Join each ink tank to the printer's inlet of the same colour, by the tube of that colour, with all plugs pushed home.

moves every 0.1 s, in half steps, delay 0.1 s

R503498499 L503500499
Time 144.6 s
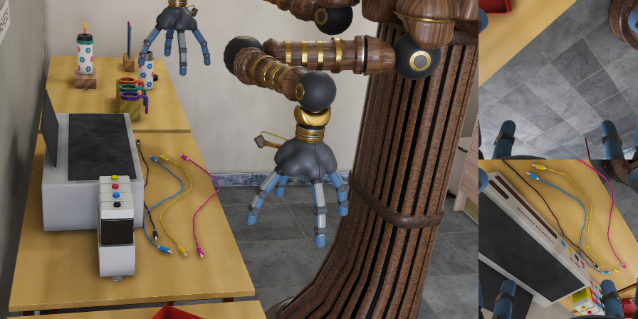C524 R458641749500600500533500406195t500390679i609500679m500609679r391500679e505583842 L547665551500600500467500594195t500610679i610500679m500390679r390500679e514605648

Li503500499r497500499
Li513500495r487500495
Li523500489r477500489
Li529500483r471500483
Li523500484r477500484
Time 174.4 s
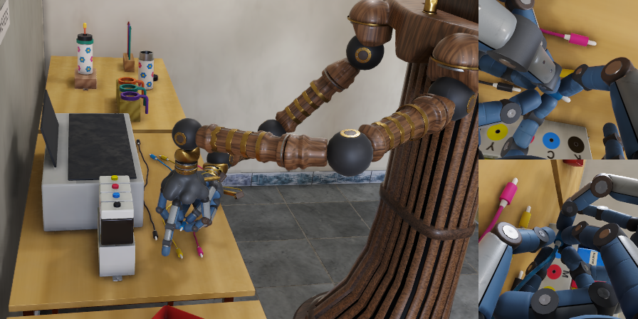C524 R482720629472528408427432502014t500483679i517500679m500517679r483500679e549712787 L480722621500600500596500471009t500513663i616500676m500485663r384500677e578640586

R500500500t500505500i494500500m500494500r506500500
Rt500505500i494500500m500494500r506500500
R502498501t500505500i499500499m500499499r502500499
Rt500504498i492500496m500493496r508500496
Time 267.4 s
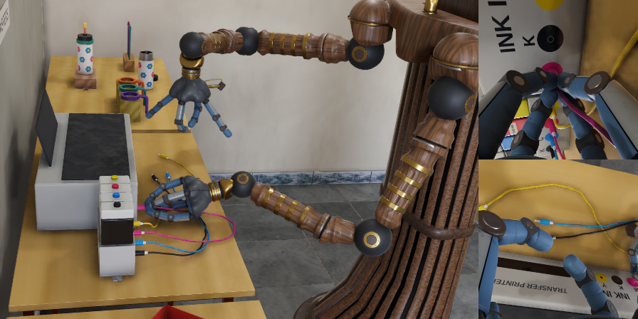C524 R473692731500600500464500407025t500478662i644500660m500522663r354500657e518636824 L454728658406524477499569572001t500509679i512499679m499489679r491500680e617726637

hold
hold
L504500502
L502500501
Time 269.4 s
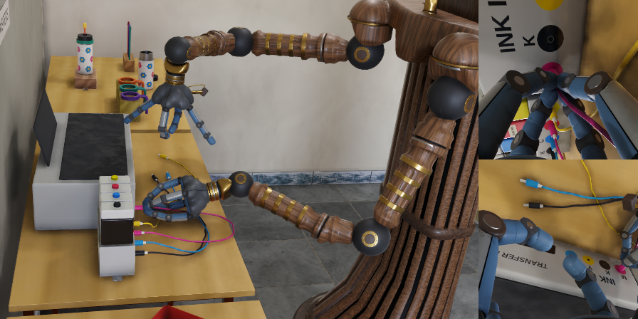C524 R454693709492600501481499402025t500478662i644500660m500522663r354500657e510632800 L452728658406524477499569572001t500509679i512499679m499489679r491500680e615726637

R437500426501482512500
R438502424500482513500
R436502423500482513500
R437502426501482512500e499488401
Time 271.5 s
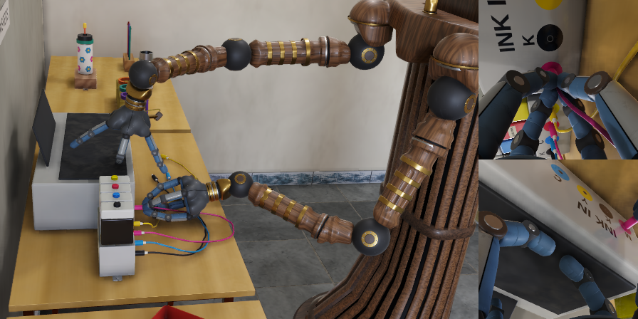C524 R427702679477597499506500400013t500483657i631500670m499515657r362500664e508634761 L452728658406524477500569572000t500509679i512499679m499489679r491500680e615725637

R511514501i498500501r508500506 L495502497
R511514501t500497504m501502503r508500505 L491502496
R511516501i501500499m501504504r508500505 L489504495
Rt500495505i499500500m501505504r506500504 L490504493
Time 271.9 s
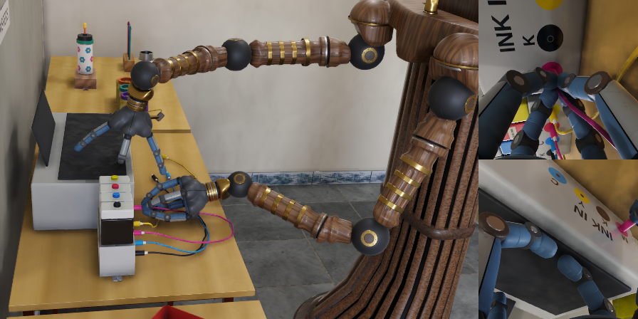C524 R428702679477597499506500400011t500484657i630500670m498514657r371500670e508634762 L451728658406524477499569573000t500509679i512499679m499489679r491500680e614725636

R506516501i500500499m502506504r501500501 L490504493
Ri501500499m502506505r496500498
Rt500495505i505500497m503506505r493500495
Ri507500496m503506505r492500494
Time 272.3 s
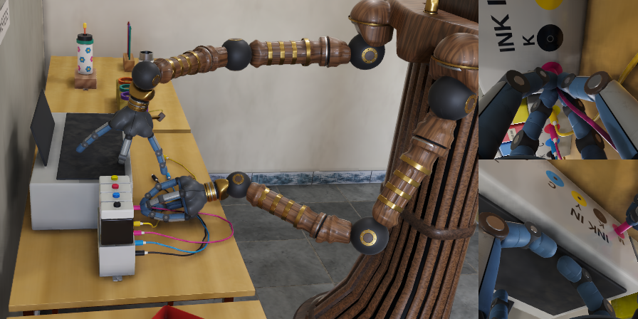C524 R428702679477597499506500400012t500483657i633500668m497515657r368500669e508634763 L450728658406524477500569573000t500509679i512499679m499489679r491500680e613724636

R504514502t500494505i507500495r492500494
R508506502i506500496r493500495
R510498503e500496500 L496504498
R512484504t500497504i502500499m503504504e497484501 L483502494
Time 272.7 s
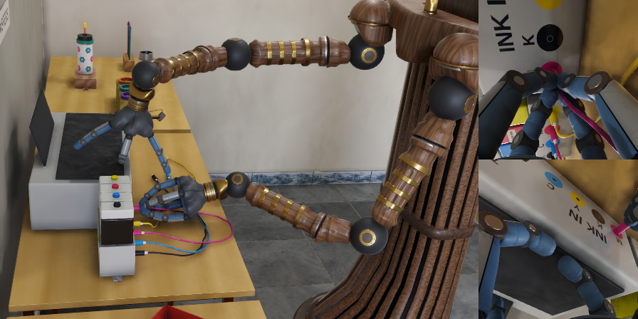C524 R429702679477597499506500400018t500480660i640500663m498518659r361500663e508633764 L450728657406524477500569572001t500509679i512499679m499489679r491500680e613724636

R512470504t500500502i499500501m502501502r503500502e498484504 L469502491e461480485
R510466503t500499501i506500495m500503502r493500494 L469504491e462476487
R506478501i505500496r493500494 L473506491
R502492501 L491506496
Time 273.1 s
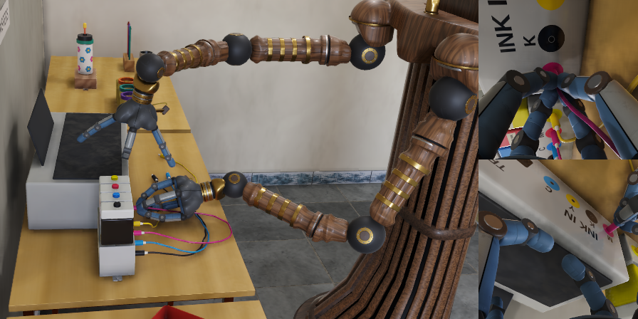C524 R431696680477597499506500400024t500478662i643500661m500521662r357500660e508630765 L447728657406523477499569572000t500509679i511499678m499489679r490500680e610722635

R500498500i503500497 L507504499
L510504503
L509502504
hold
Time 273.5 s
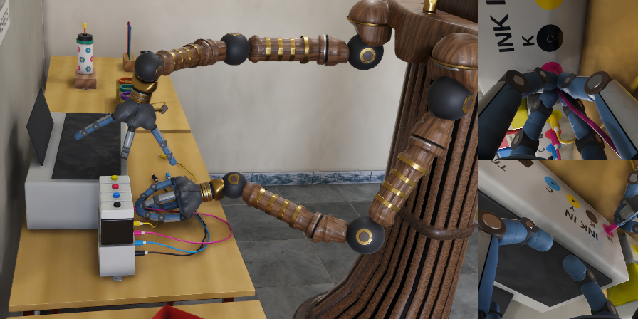C524 R430696680478597499506500400025t500477663i645500658m500523663r354500658e508630766 L447728657406524477499569572000t500509679i512499679m499489679r491500680e611723635

hold
hold
R502498501
L508502502
L510504503
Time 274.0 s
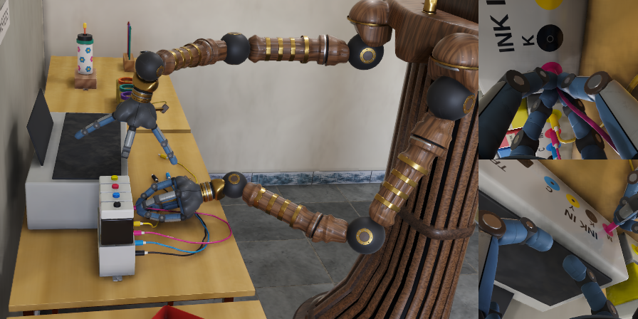C524 R431696680477597499506500400025t500477663i646500658m500523663r354500658e508630766 L448728657406524477500569572000t500509679i512499679m499489679r491500680e611723635

L513504502
L513502502
L512502504
L513502505
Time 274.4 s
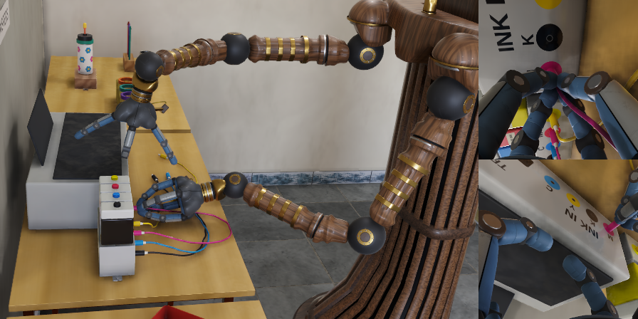C524 R431696680477597499506500400025t500477663i646500658m500523663r354500658e508630766 L448728657406524477500569572000t500509679i512499679m499489679r491500680e612724635

hold
L514502503
L514502503
L514502503
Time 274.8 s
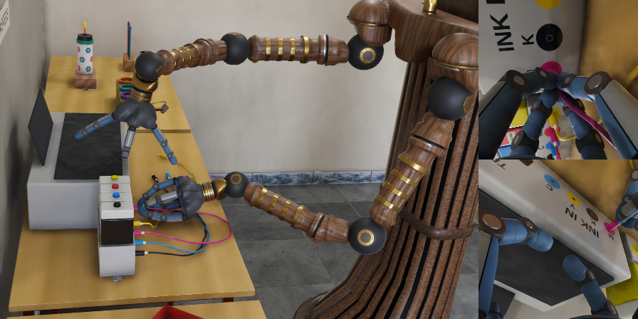C524 R431696680477597499506500400025t500477663i646500658m500523663r354500658e508630766 L449728657406524477500569572000t500509679i512499679m499489679r491500680e613724636

L514502503
L514502503
L514502503
L514502503
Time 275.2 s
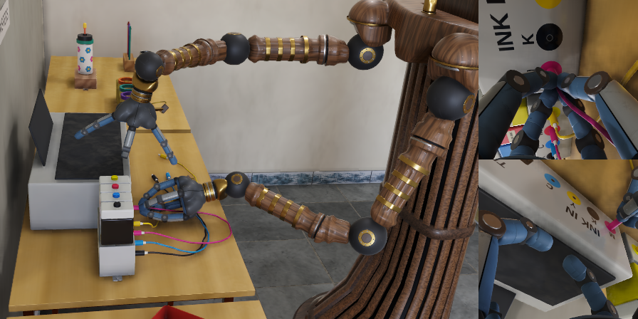C524 R431696680477597499506500400025t500477663i646500658m500523663r354500658e508630766 L450728658406524477500569573000t500509679i512499679m499489679r491500680e613724636

hold
hold
hold
hold
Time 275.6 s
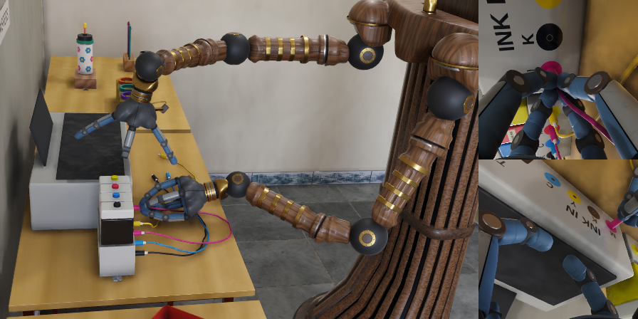C524 R431696680477597499506500400025t500477663i646500658m500523663r354500658e508630766 L450728658406524477500569573000t500509679i512499679m499489679r491500680e614725636

hold
L511504501
L513504502
L513502502
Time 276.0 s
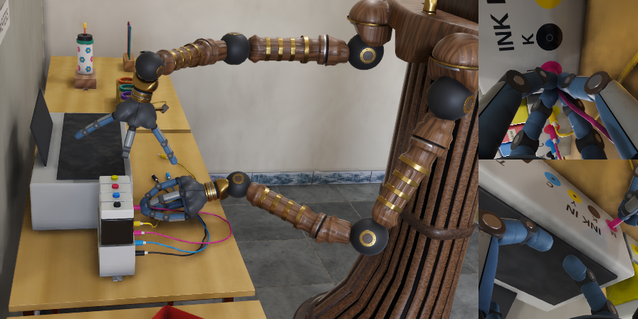C524 R431696680477597499506500400025t500477663i646500658m500523663r354500658e508630766 L451728658406524477500569572000t500509679i512499679m499489679r491500680e614725637

L513502502
L513502502
L514502503
L515502501
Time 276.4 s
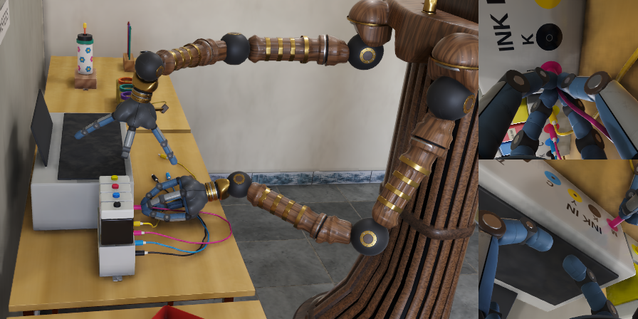C524 R431696680477597499506500400025t500477663i646500658m500523663r354500658e508630766 L451728659406524477500569572000t500509679i512499679m499489679r491500680e615725637

L515502501
L514502503
L514502503
L515502501
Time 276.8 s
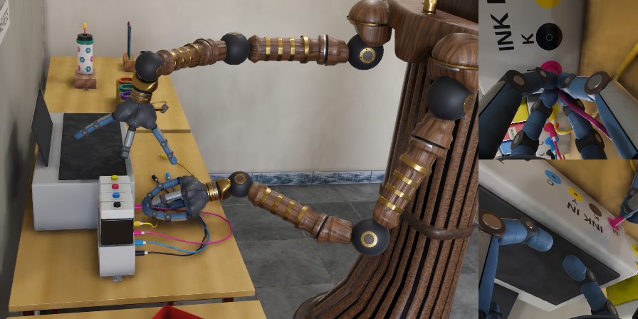C524 R431696680477597499506500400025t500477663i646500658m500523663r354500658e508630766 L452728659406524477500569572000t500509679i512499679m499489679r491500680e615726637

L515502501
L515504501
L515504501
L515502501
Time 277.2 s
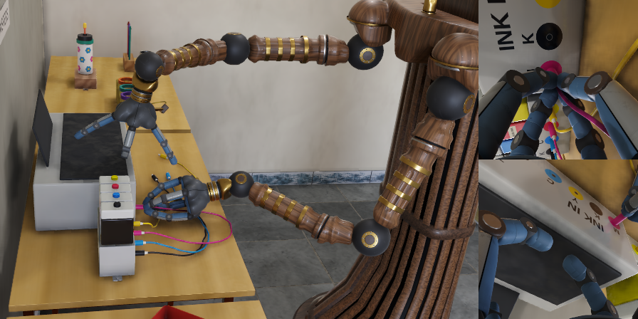C524 R431696680477597499506500400025t500477663i646500658m500523663r354500658e508630766 L453728659406524477500569572000t500509679i512499679m499489679r491500680e616726638

L517502502
Le502500496
L515502501
L516502499
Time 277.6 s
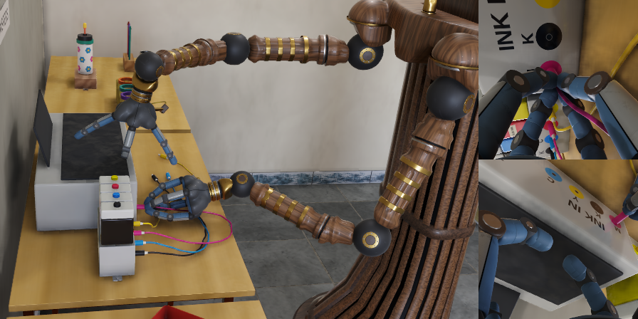C524 R431696680477597499506500400025t500477663i646500658m500523663r354500658e508630766 L454728660406524477500569572000t500509679i512499679m499489679r491500680e617726637

L518504500
hold
L516502499
L518502500
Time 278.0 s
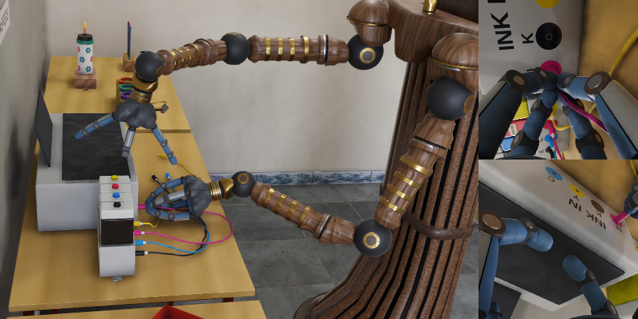C524 R431696680477597499506500400025t500477663i646500658m500523663r354500658e508630766 L454728660406524477500569572000t500509679i512499679m499489679r491500680e617727638

hold
L518502500
hold
L516502499
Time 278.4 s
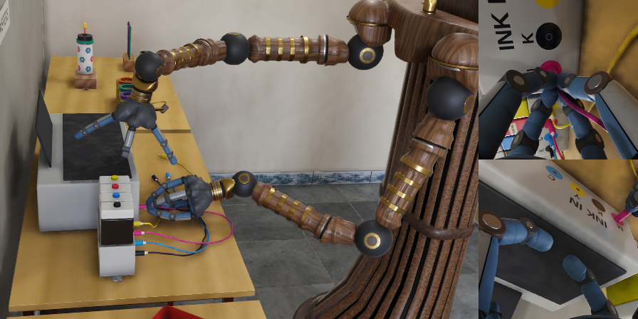C524 R431696680478597499506500400025t500477663i646500658m500523663r354500658e508630766 L455728660406524477500569573000t500509679i512499679m499489679r491500680e618727638

L518504500
L518504500
hold
L516502499
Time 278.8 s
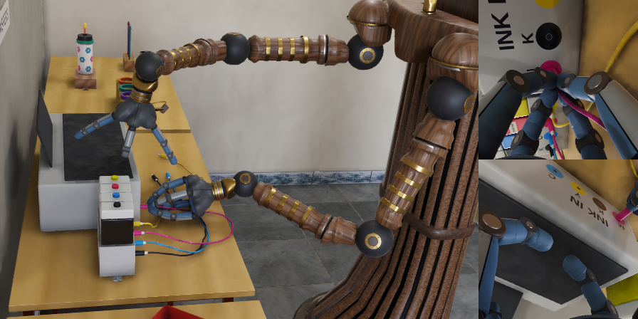C524 R431696680477597499506500400025t500477663i646500658m500523663r354500658e508630766 L456728661406524477500569572000t500509679i512499679m499489679r491500680e619727639

hold
hold
hold
hold
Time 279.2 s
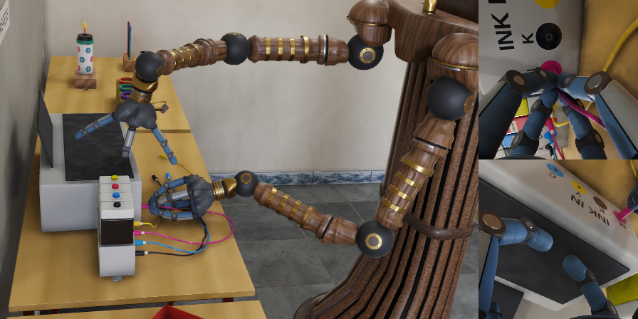C524 R431696680477597499506500400025t500477663i646500658m500523663r354500658e508630766 L456728661406524477500569572000t500509679i512499679m499489679r491500680e619728639

L504504497
L495504497
L479504492
L467504486
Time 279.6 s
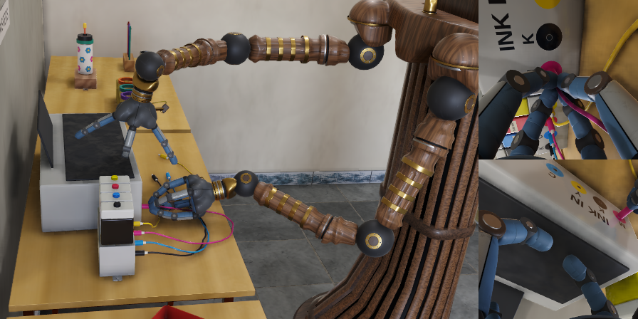C524 R431695680477597499506500400025t500477663i646500658m500523663r354500658e508630766 L455728661406524477499569573000t500509679i512500679m499489679r491500680e618727638

L479504487
L496506491r520500487
L501506494e497496492
hold
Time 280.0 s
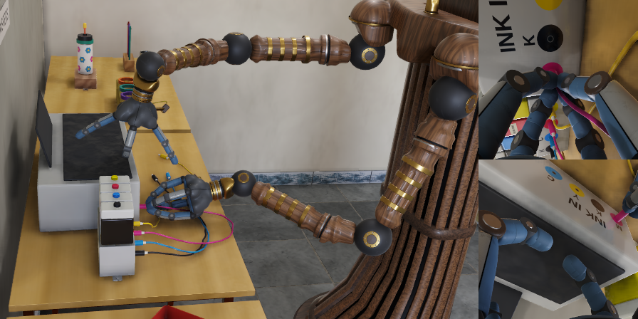C524 R431696680478597499506500400025t500477663i646500658m500523663r354500658e508630765 L454728660406524477499569572000t500509679i512499679m499489679r491500680e617726638

hold
hold
L503502499t500489494i484501491m501517490r518500489
Lt500491495i488501493m501513492r514500491
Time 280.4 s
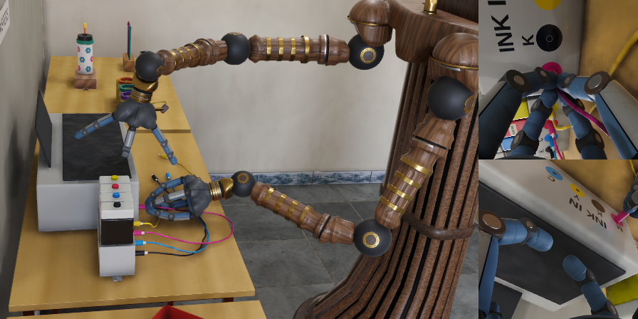C524 R431696680477597499506500400025t500477663i646500658m500523663r354500658e508630766 L454728660406524477499569572001t500509679i512499679m499489679r491500680e617726637

L504502500t500493496i491501495m501511494r511500493
L506502501t500495497i492501496m501509495r509500494
Lt500496498i494501497m501507497r508500496
Li495501497m501506497r506500496
Lt500497499i495501498r506500497
Li496501498m501505497r505500497
Lt500498499m501504498r504500498
R505498507500504500500 Lt500509501i508501500m500493500r492500500
R507498517500510500500 L507500499t500533504i529501502m500471502r473500502
